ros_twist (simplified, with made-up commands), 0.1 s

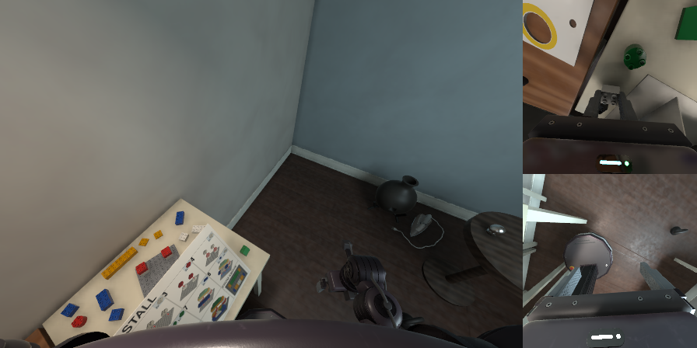R 242 -250 117, 0 0 -100, 0 -100 0, 110. L -3 394 41, -14 -29 -95, 98 -15 -10, 31. Base. Camera 130 2 804, 67 -1 -75, -2 -100 0

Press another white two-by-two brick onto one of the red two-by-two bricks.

right_twist: {linear: {x: -0.004, y: -0.002, z: 0.001}, angular: {x: 0.00, y: 0.00, z: 0.00}}
right_gripper: {position: 0.110}
left_twist: {linear: {x: 0.133, y: 0.028, z: 0.119}, angular: {x: 0.01, y: 0.01, z: 0.33}}
left_gripper: {position: 0.020}
cmd_vel: {linear: {x: 0.000, y: 0.000}, angular: {z: 0.00}}
